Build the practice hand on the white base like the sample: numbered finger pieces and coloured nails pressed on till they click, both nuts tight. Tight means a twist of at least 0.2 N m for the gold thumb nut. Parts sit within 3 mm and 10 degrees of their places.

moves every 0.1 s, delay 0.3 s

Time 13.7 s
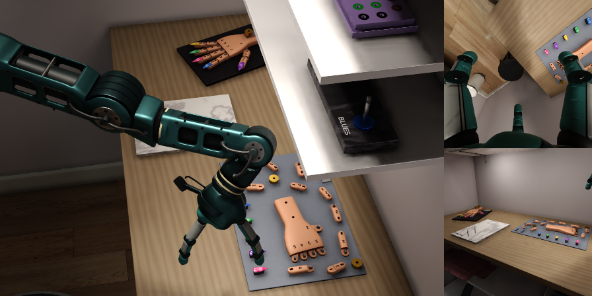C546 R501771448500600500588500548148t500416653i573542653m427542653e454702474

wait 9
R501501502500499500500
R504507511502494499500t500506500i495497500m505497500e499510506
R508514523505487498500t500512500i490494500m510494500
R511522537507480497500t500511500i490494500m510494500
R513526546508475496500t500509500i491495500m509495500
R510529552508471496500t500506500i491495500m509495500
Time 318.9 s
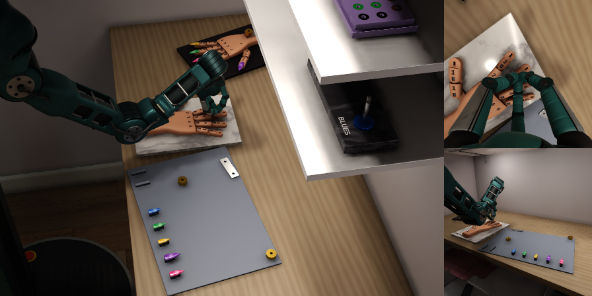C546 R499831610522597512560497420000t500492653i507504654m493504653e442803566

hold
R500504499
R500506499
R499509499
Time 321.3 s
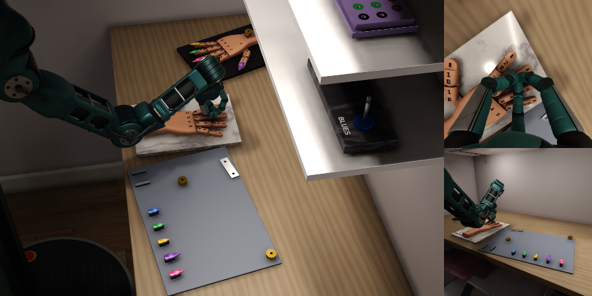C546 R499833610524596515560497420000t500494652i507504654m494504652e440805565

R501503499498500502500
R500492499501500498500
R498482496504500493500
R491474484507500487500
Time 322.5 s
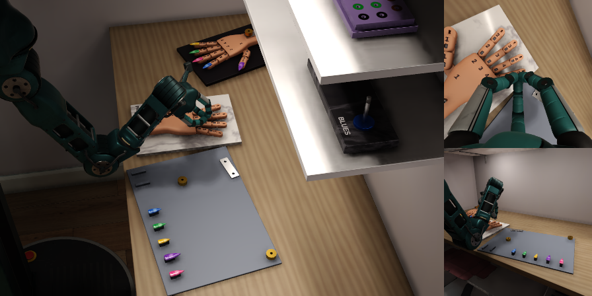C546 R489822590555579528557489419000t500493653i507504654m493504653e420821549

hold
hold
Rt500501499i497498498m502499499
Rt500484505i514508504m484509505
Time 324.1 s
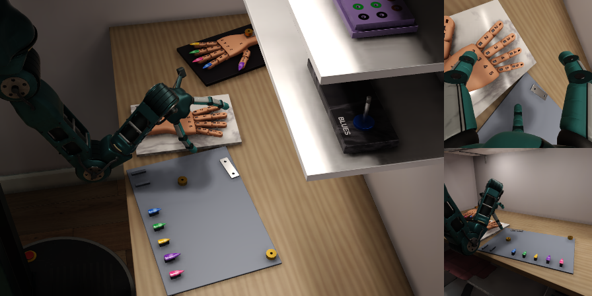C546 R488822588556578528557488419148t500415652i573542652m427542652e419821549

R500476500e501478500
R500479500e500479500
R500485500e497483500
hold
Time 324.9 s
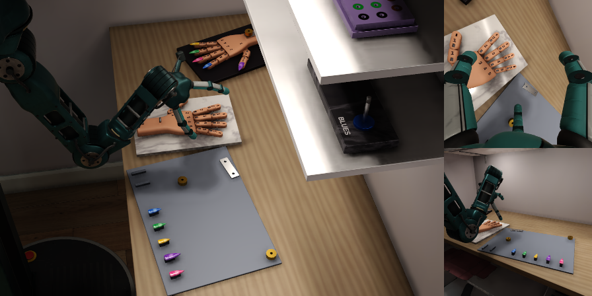C546 R488809588557577528557488419148t500415652i573542652m427542652e419808549

R498500497500498493500t500507500i494497500m506497500
R496500495500495487500t500512500i490494500m510494500
R494500490497491483500t500511500i490494500m510494500
R493501486492487481500t500509500i490494500m510494500
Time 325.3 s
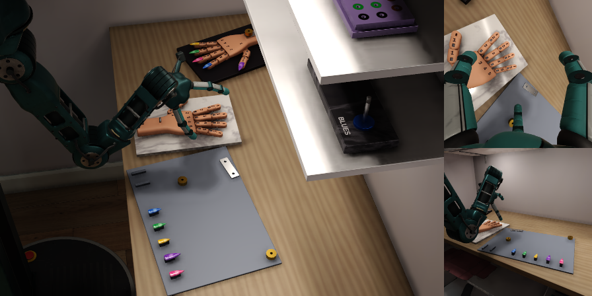C546 R488809588558576529557487419148t500416653i572542652m428542652e417809549

R492501484488486479500t500506500i490494500m510494500
R492501483486486478500t500505500i490494500m510494500
R492501483484487478500t500505500i490494500m510494500
R491501483482488479500t500507500i490494500m510494500
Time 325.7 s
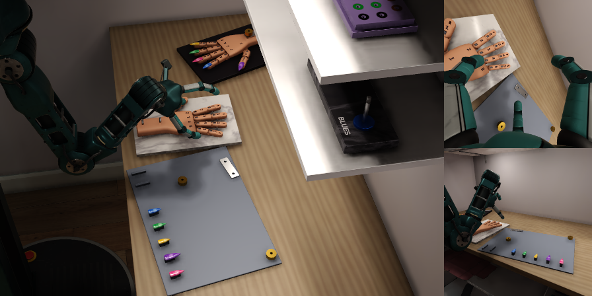C546 R486809583571562533563465430122t500430653i560534653m441534653e406812546

R491501483480488481500t500508500i490494500m510494500
R492501483478489483500t500509500i490494500m510494500
R492501482477490485500t500509500i490494496m510494496
R491500482476491486500t500509500i490494491m510494491
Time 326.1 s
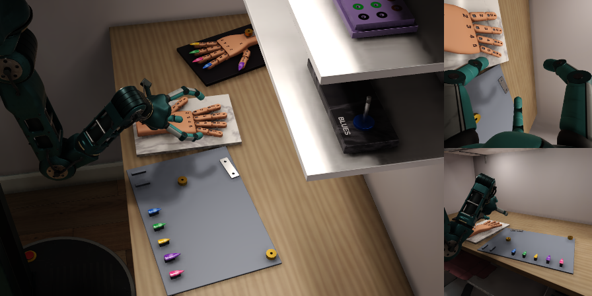C546 R483809576581547535559435452102t500436653i549528653m451528653e397814544

R492500483474492488500t500508500i490494487m510494487
R495501487479494492500t500510498i490494488m510494488
R498501494490497497500t500512492i490494492m510494492
Rt500512488i491495496m509495496
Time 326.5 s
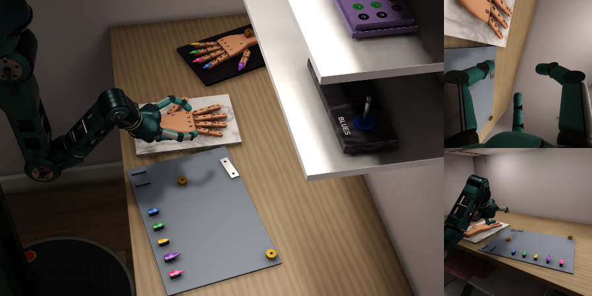C546 R478809567586539532544410493071t500448653i534520647m466520647e387815544

Rt500512486
Rt500511491
Rt500509495
Rt500507499
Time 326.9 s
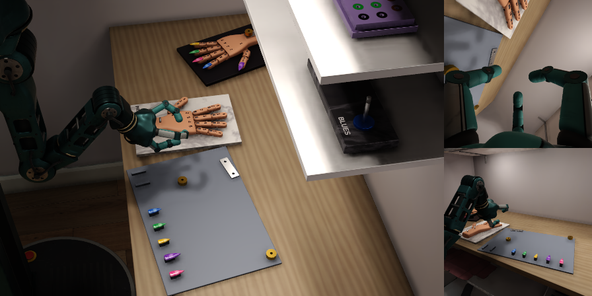C546 R478809565587540530539408507043t500463643i523513637m477513637e386815543

Rt500505500
Rt500494502i497498499m503498499
R500500500499499499500t500502500i499500500m501500500
R501500500495494498500
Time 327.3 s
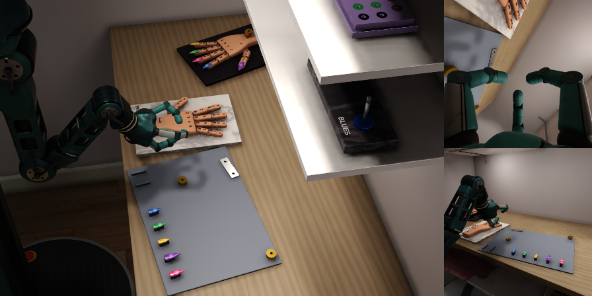C546 R478809565587540530540408507033t500474637i521512636m479512636e386815543

R502501500491489496500
R502502500486483494500
R501505499481478493500
R499508497478475493500
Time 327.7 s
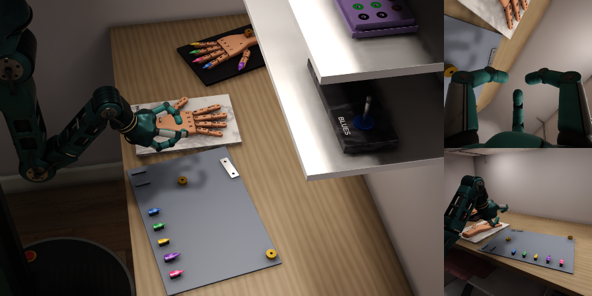C546 R478809565585540534537408514030t500476637i520511636m481511636e387815543

R497510495477475494500
R495512493476475495500
R494515490475475497500
R492517486475475499500
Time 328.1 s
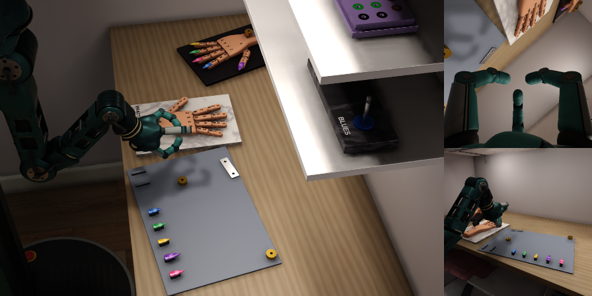C546 R478811565577542547520413545030t500477637i520511636m480511636e387815544

R490518483475475500500
R489518479474476502500
R488518476474477503500
R486518472474476505500
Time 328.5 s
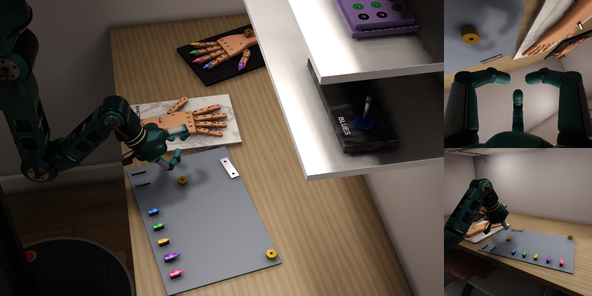C546 R475818561560558555493435576030t500477637i520511636m480511636e388815544

R485517469474476506500
R485515466474477507500
R485514463475478509500
R485510461475478510500
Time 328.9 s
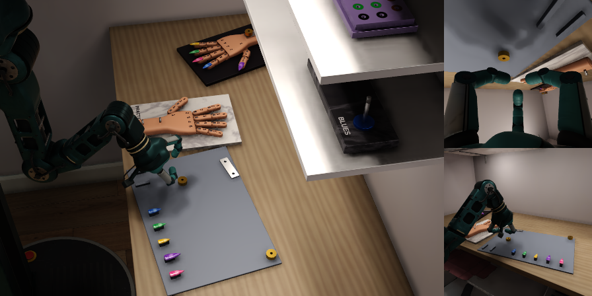C546 R468827548534583544462470587030t500477637i520511636m480511636e389814543

R485507461476480511500
R487505468480484510500
R490502476486488508500
R495500487492493504500
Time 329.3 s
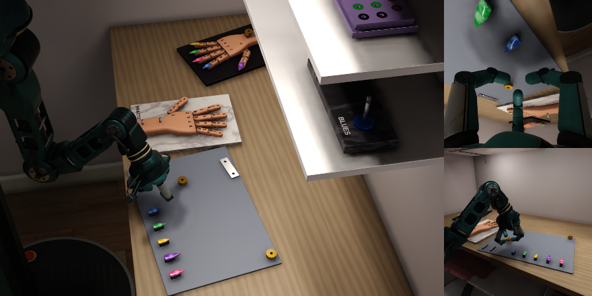C546 R461833533513597521439492579030t500477637i520511636m480511636e390814543

R499500496
hold
hold
R500500500
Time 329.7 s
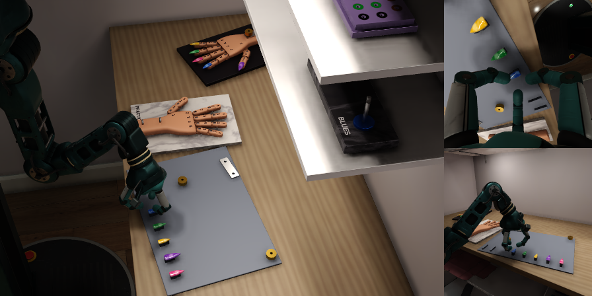C546 R457834522500600500426500567030t500477637i520511636m480511636e390814543

hold
R500501500
R500506500
R499511500
R499513500501499500500
R500512500
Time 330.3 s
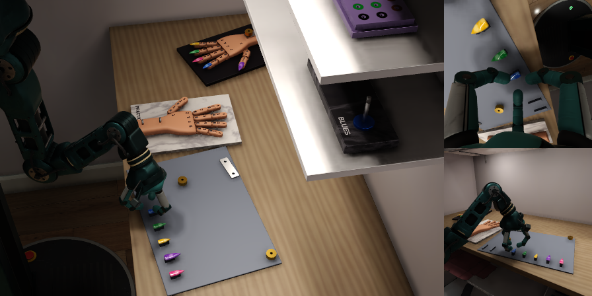C546 R457835522500600500426500567030t500477637i520511636m480511636e390814543

R500510499
R500507499
hold
hold
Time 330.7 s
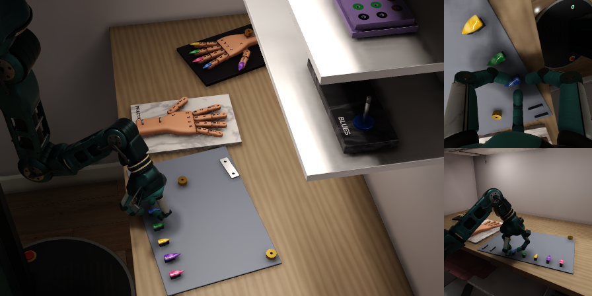C546 R456840522500600501425499566030t500477637i520511636m480511636e386815544

Rt500502499i498499500m502499500
Rt500505499i496498500m504498500
Rt500504500
Rt500504500i496498500m504498500
Rt500503500i496498500m504498500
Rt500504500i496498500m504498500
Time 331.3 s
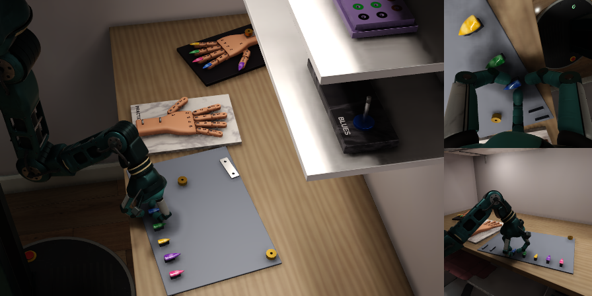C546 R456841522500600501425500566026t500479636i518511636m482511636e386815544

Rt500504500i496498500m504498500
Rt500504500i496498500m504498500
Rt500501500i496498500m499500500
Rt500499500i496498500
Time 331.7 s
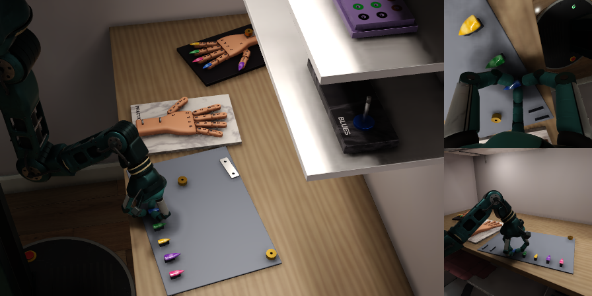C546 R456841522500600501425500566016t500483636i514508636m486508636e386815544

Ri496498500m500500499
Ri496498500
Rt500502499i498499498m503498498
Rt500503499
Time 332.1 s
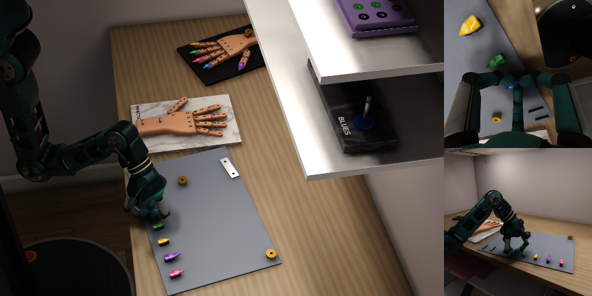C546 R456841522500600501425500566011t500485637i510506636m487508637e386815544

hold
hold
hold
hold
hold
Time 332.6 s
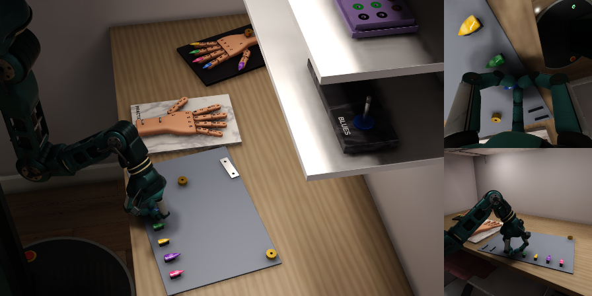C546 R456841522500600501425500566009t500486636i508505635m487507636e386815544

R501498500
R501495500
R501491500
R501489500
R500489500
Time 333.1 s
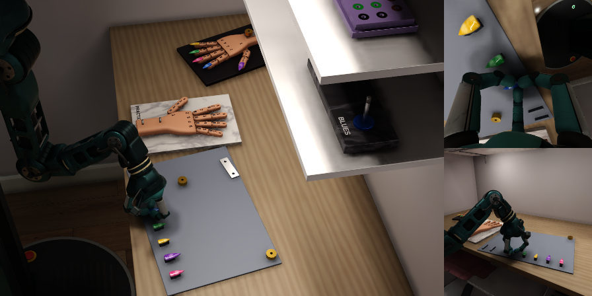C546 R456841522500600501425500566009t500486636i508505635m487507636e386815544

R499489500
hold
R500498500
hold
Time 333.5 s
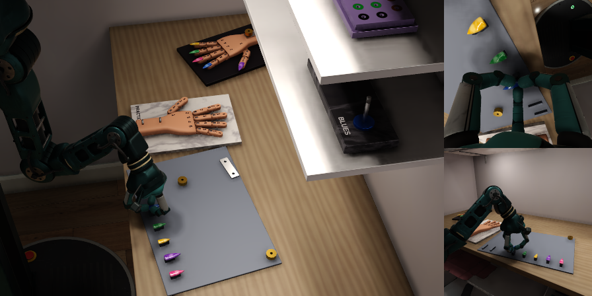C546 R456836522500600501425500566009t500486636i508505635m488507636e389815543

hold
R505497512t500501499i499500500m503499499
R511495526
R517497540499499500500
R522499550499498500500
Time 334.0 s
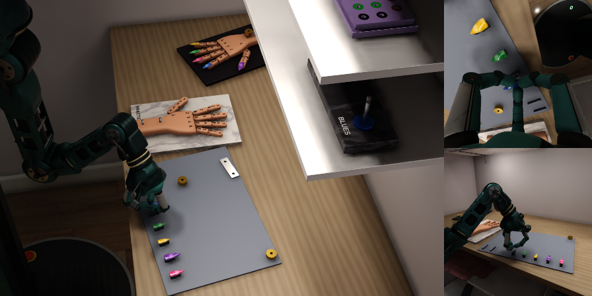C546 R457834522500600501425500566009t500486636i508505635m488507636e391814543

R524499556
R524499557501499500500
R524500557501498500500
R524500557500498500500i499500500m503500498
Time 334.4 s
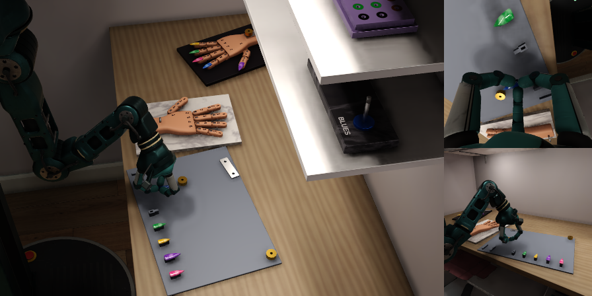C546 R463833538500600499424501565009t500486636i508505636m488507636e397814544

R524500557
R524500557501499500500
R524500556501498500500
R525499556500498500500
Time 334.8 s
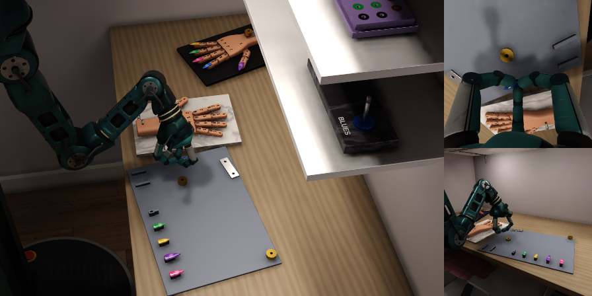C546 R474833563500600499423501563009t500486636i508505636m488507636e409811553

R524499556
R524500556501499500500
R524501556501498499500
R523501553500498499500
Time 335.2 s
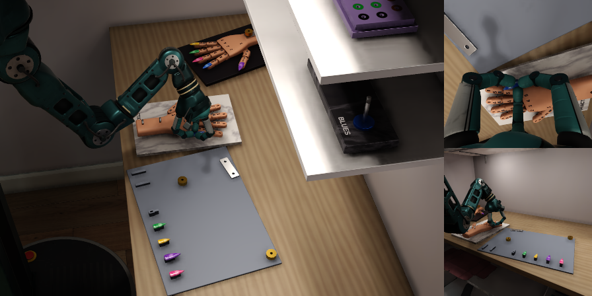C546 R487833590499600498421501562009t500486636i508505636m488507636e425801570

R518503543
R514506531501499500500
R508507516
R503507505
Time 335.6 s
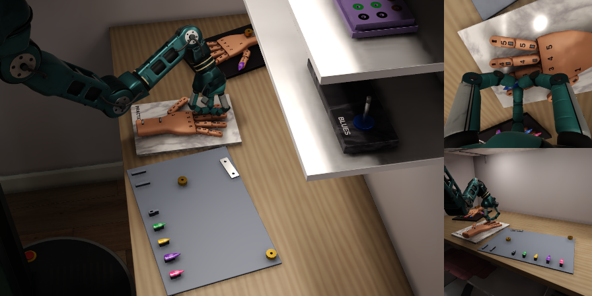C546 R496833612500600498420501560009t500486636i508505636m488507636e433790582

hold
hold
hold
hold
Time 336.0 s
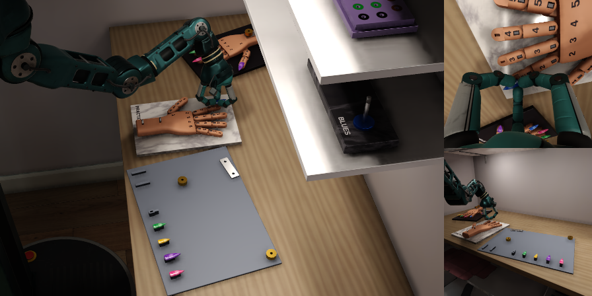C546 R500836620499600498420500559009t500486636i508505636m488507636e437783588

hold
R500500499499501499500
R500500500498501499500
R499500500498501499500
R499500500498501499500
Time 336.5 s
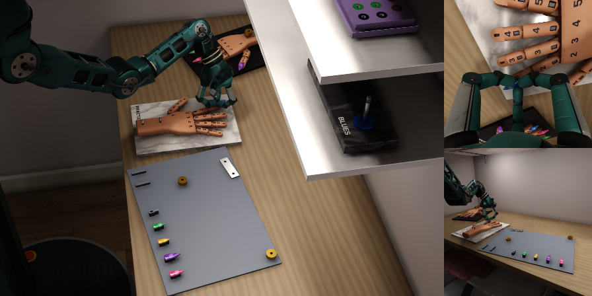C546 R500836620500600499420501560009t500486636i508505636m488507636e437783588

R499502500
R500503500
R500503500
R500502500
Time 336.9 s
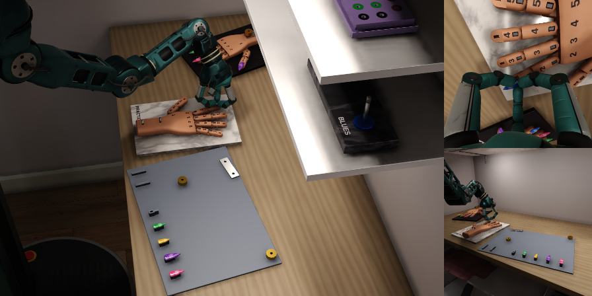C546 R500837620501600496421504561009t500486636i508505636m488507636e436783589

R500502500
R500503500
hold
hold
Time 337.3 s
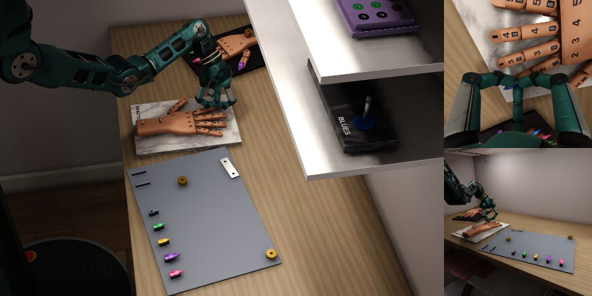C546 R500838620501600496421504561009t500486636i508505636m488507636e436783589

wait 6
Rm501500499
Rt500499500m501500500
Ri501501500m499501500
Rt500498500i502501500m498501500
Rt500497500i503502500m497502500
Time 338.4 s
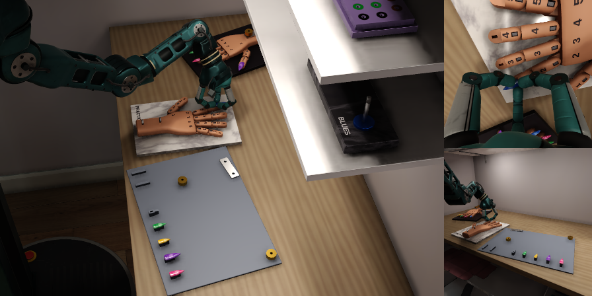C546 R500838620501600496421504561009t500486636i508505635m488507636e436783589

R501501500t500497500i504502501m497502500
Rm499501500
Ri504502502
R499500500i504502502
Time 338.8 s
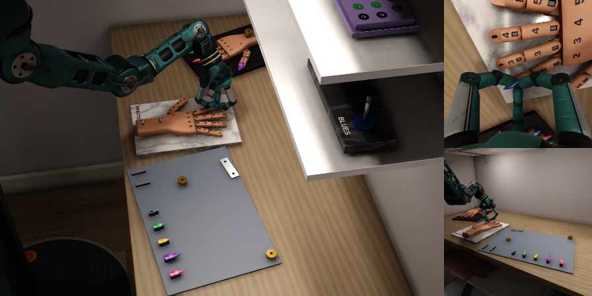C546 R500838620501600496421504561014t500483636i509505634m485509636e437782589

R498500500
R498499499i503502502
R499497499
R500495500
